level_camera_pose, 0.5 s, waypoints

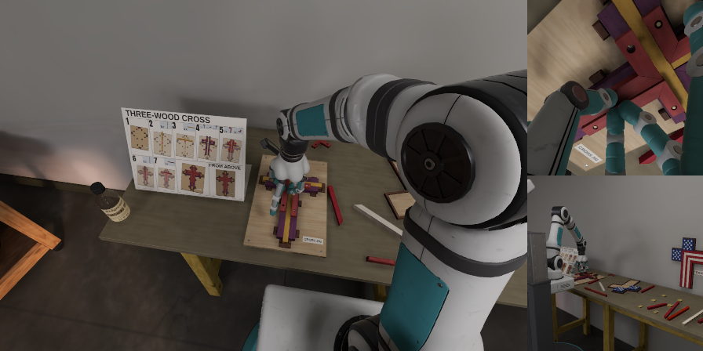R 71 636 438, -1 100 0, 99 1 -17, 6, tips 0 -10 145, 90 -29 145, 6 9 146, -6 9 145, -90 -29 144. Base. Camera 705, 0 80 61, 100 0 0
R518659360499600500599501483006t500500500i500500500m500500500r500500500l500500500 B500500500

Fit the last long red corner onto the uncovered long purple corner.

R518660360499600500599501483000t500511493m494490493r507491493
